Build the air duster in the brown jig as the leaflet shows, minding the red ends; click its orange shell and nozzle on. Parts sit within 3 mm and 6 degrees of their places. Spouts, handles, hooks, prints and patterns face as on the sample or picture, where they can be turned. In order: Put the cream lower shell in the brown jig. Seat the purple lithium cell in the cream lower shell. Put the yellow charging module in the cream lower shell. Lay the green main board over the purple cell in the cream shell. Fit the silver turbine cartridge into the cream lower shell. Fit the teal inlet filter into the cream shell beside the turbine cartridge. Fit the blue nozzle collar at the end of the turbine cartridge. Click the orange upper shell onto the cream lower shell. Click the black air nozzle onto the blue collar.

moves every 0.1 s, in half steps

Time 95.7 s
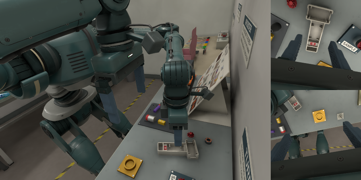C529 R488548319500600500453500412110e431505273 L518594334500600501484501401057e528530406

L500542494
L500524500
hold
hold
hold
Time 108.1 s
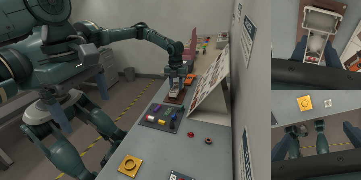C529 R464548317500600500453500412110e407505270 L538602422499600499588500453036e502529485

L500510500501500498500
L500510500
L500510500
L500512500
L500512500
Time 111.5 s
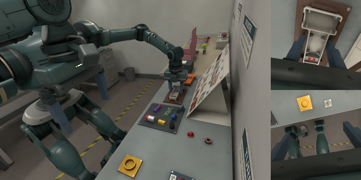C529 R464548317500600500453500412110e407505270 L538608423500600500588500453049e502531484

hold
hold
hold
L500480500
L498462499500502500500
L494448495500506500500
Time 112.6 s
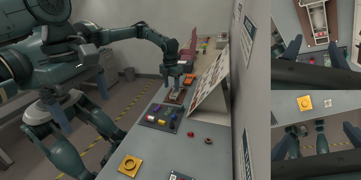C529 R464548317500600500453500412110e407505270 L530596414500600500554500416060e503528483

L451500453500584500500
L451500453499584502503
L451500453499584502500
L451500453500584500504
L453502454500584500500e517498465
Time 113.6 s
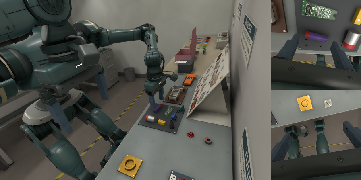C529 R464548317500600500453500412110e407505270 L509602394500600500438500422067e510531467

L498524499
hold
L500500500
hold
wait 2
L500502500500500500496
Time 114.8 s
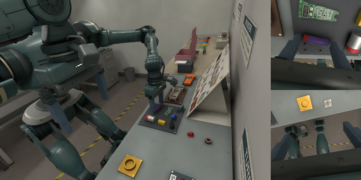C529 R464548317500600500453500412110e407505270 L509606394499600500437499422064e510533467

L500510500
L500510500
L500508500
hold
hold
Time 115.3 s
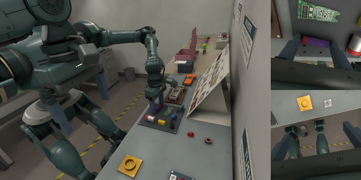C529 R464548317500600500453500412110e407505270 L509608394499600500437499422064e510534466

L500500500500500500488
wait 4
L500500500500500500495
hold
hold
L500480500
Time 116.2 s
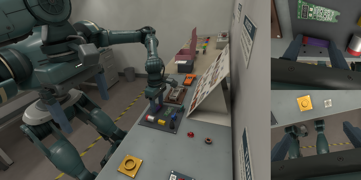C529 R464548317500600500453500412110e407505270 L509608394499600500437499422054e510534466

L502458501
L506438502500502500500
L509434508500510500500
L515452513500538500500e497470516
L520476520500570500500
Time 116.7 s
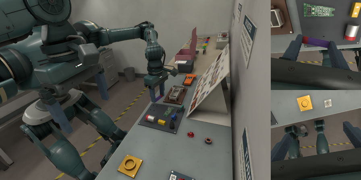C529 R464548317500600500453500412110e407505270 L511595396500600500428499430054e510528469

L524492524500586500500
L528496526498590499500
L532498527498590499500
L532500527500590500500e492490522
L529502528501590498500
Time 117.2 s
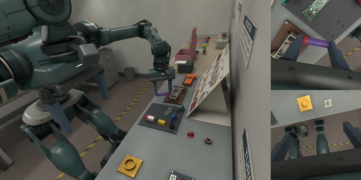C529 R464548317500600500453500412110e407505270 L519594403499600500401499510054e507526475

L531500529501590498500
L531500529500592500500
L531500529500592500500
L531500529498590499500
L531500529498590499500e491492516
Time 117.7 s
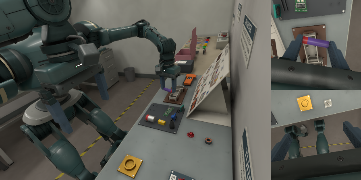C529 R464548317500600500453500412110e407505271 L526594411500600499439500579054e505526480

L531500529500592500500
L530498526500592500500
L529500528500590500500
L529500528498590499500
L526504525498590499500
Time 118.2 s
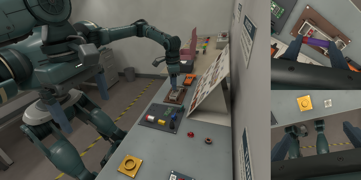C529 R464548317500600500453500412110e407505270 L533594417500600500508500600054e503526484

L524510521500584500500e496496507
L518520516501556498500
L512528510501524498500
L503522505500506500500
hold
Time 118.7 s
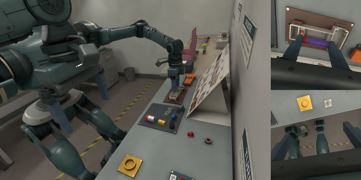C529 R464548317500600500453500412110e407505270 L537599421500600500547500588054e502526484

hold
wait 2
L500502500
L503504500
L503508500
L502510501
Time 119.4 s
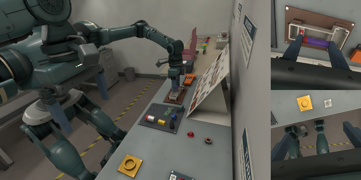C529 R464548317500600500453500412110e407505270 L538600421500600500547500588054e503527484

L500512500
L500512500
L500512500
L499512502
L500510500
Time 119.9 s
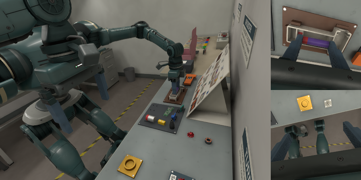C529 R464548317500600500453500412110e407505270 L538603421500600500547500588054e503528484

hold
hold
L500500500500500500510
L500500500500500500507
hold
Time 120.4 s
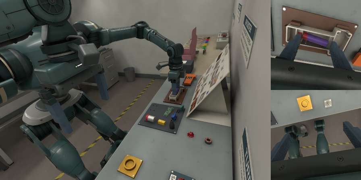C529 R464548317500600500453500412110e407505270 L538604421500600500547500588061e503528483

hold
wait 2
L498492499
L497486500500500500460
L497488500500500500460
L500496500500500500460
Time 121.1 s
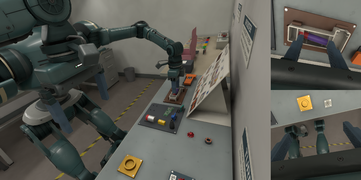C529 R464548317500600500453500412110e407505270 L537602421500600500547500588046e503527484

L500500500500500500460
L500500500500500500466
hold
hold
hold
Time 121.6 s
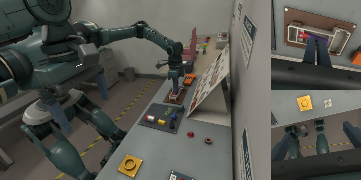C529 R464548317500600500453500412110e407505270 L537602421500600500547500588006e503527484

hold
L500506500
L500514500
L500518500
L500518500
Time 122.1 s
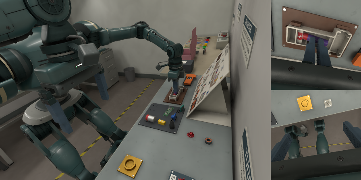C529 R464548317500600500453500412110e407505270 L538604421500600500547500588006e503528484

L500520500
L498524499
hold
hold
L498526499
L498528499
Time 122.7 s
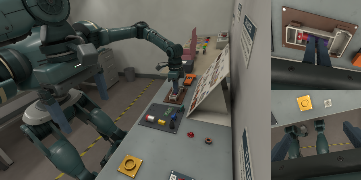C529 R464548317501600500453500412110e407505270 L538604421501600501547499588006e503528483

L500532500
L500536500
L500534500
L500538500
L500542500
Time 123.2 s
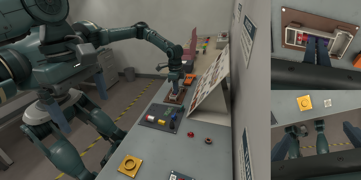C529 R464548317501600500453500412110e407505270 L538605421501600500547500588005e503529483

L500504500
hold
R503500500 L501504498
hold
hold
hold
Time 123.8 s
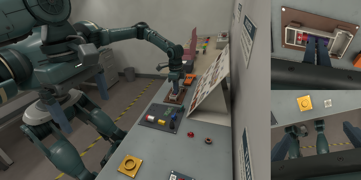C529 R464548316500600500453500412110e407505270 L538605421500600500547500588006e503529483

L498484499
L497464495500498500505
L485452474500480500500
L472460450500460500509
L459476422500440500500
